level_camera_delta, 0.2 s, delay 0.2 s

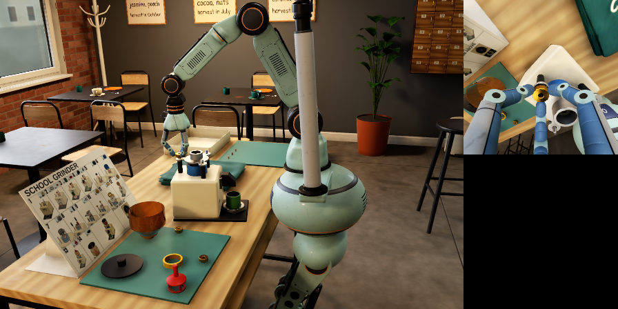R -209 498 1481, 0 100 0, 99 0 15, 25, tips 0 -21 146, 18 11 146, -18 10 146. Base. Camera 738, -1 33 94, 100 3 0

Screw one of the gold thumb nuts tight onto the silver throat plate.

R500499500500475500502t500499500i501501500m499500500
